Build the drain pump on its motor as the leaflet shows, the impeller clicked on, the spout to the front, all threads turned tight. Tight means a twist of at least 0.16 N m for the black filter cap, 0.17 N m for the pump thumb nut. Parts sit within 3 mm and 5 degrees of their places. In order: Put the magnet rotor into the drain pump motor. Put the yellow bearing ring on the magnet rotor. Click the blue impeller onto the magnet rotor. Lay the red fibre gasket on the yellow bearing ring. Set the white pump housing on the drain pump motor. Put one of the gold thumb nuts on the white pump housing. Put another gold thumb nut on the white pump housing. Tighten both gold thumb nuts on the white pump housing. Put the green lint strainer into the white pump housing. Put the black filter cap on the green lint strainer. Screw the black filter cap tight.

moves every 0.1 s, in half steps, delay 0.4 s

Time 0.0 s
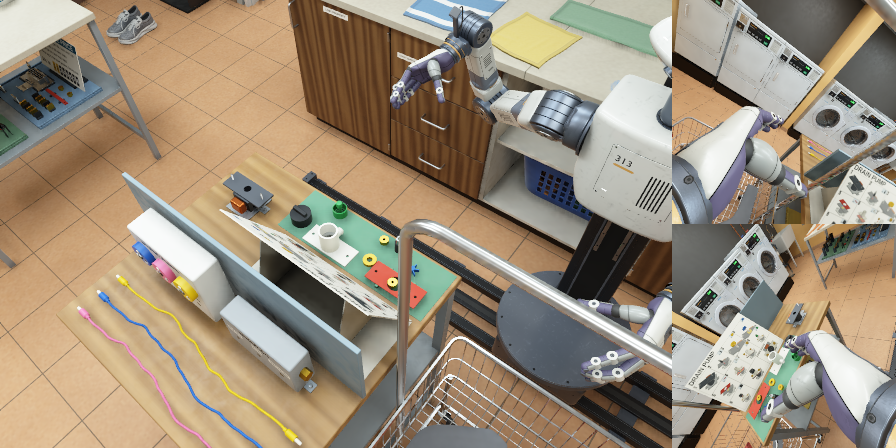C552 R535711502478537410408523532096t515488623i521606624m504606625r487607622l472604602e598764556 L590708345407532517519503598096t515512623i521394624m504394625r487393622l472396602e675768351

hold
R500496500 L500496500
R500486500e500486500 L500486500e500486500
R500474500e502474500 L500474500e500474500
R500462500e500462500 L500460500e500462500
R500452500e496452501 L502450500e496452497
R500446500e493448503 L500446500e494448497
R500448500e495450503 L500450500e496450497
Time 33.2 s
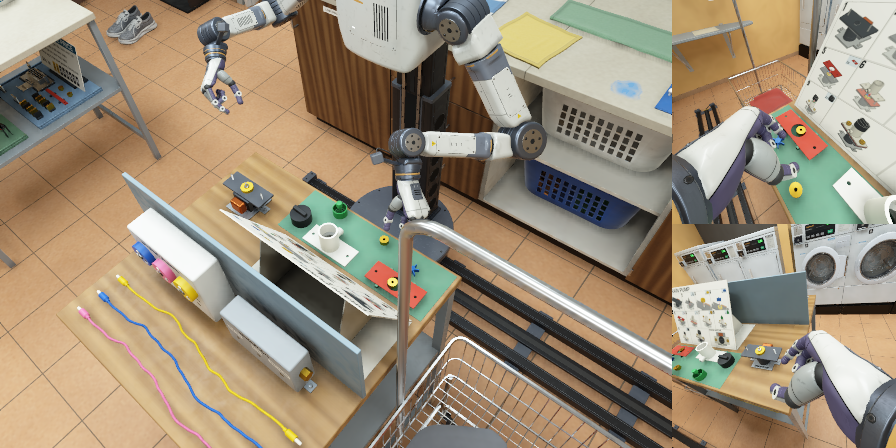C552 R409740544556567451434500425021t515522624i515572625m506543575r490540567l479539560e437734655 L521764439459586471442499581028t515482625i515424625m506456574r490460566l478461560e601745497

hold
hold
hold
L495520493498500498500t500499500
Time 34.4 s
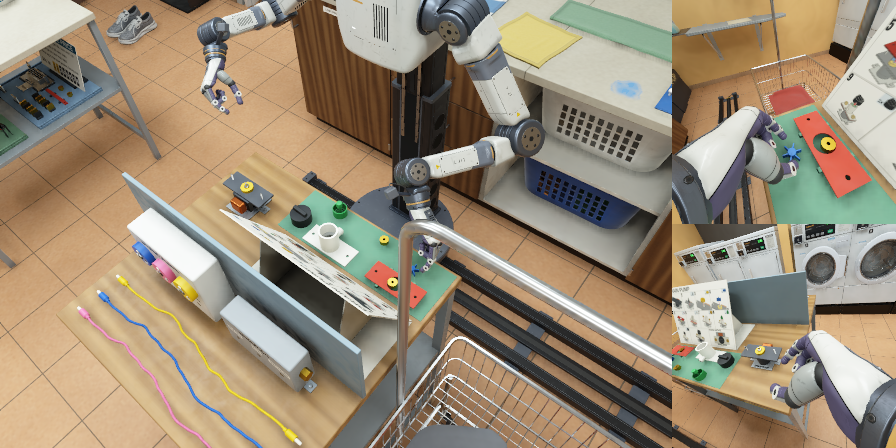C552 R409740544556567451434500424021t515522624i515572625m506543575r490540567l479539560e437734655 L529780430466587464428501569022t516479624i515427625m506457574r490460566l479461559e602747502

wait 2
Lt500496500i500504500
hold
Li500504500
Lt500497500i500504500
Lt500497500i500504500
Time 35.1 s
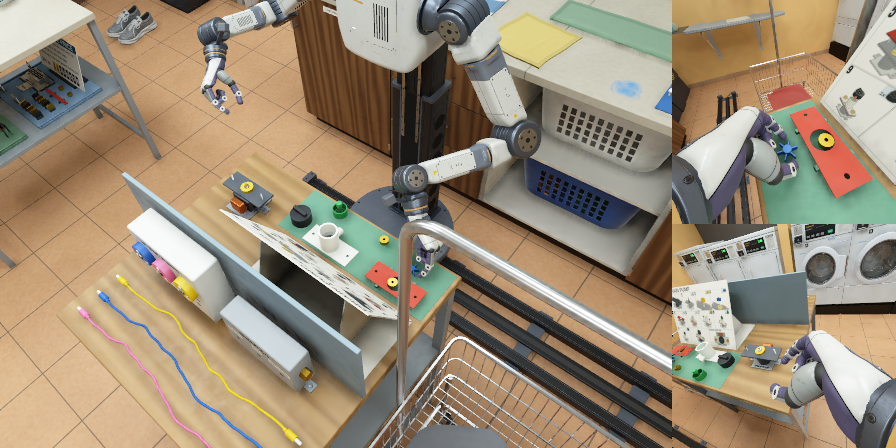C552 R409740544556567451434500424021t515522624i515572625m506543575r490540567l479539560e437734655 L528783429466587464428500569024t515480624i515426625m506457574r490460566l479461560e600748503

Li500504500
Lt500497500i500504500
Lt500497500i500504500
Lt499497500i500504500
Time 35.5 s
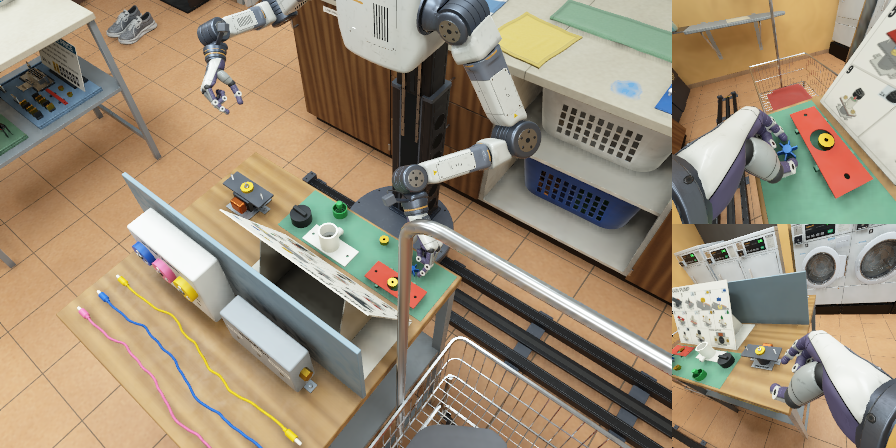C552 R409740544556567451434500424021t515522624i515572625m506543575r490540567l479539560e437734655 L528783429466587463428500569018t516476624i515430625m506457574r490460566l479461560e600748503

Lt499502500i500504500
Li500504500
Li500505500
Li500505500
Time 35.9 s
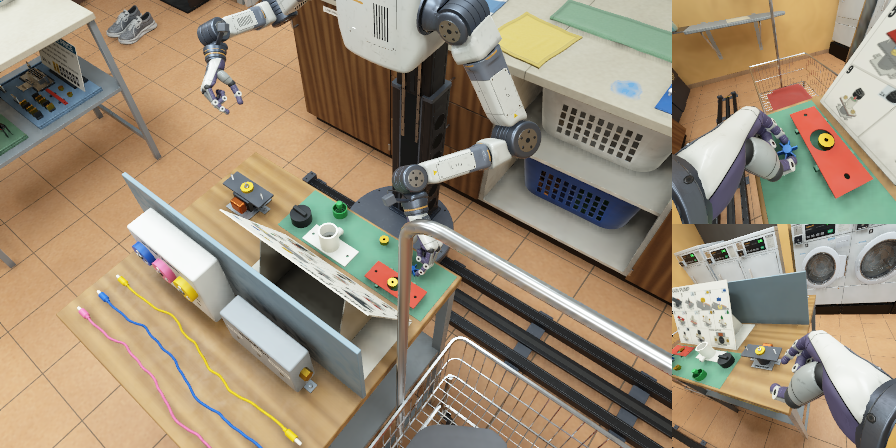C552 R409740544556567451434500424021t515522624i515572625m506543575r490540567l479539560e437734655 L528783429466587463428500569013t516473624i515434625m506457574r490460566l479461560e600748503

Li501505500
Li501505500
Li501506500
Lt500496500i500503499r500500499l500500499
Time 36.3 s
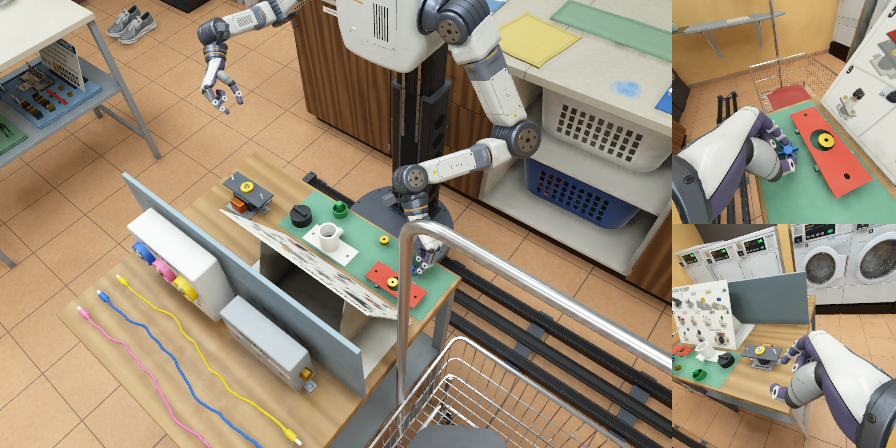C552 R409740544556567451434500424021t515522624i515572625m506543575r490540567l479539560e437734655 L528783429466587463428500569011t515474624i516439625m506457574r490460566l479461560e600748503

L500502500t501491499i501507497m500500498r500500498l500499498
Lt501486497i501510495m500500497r500500497l501500497
Li502510496r500500497l501499497
Lt501487497i502510497m500500497r500500497
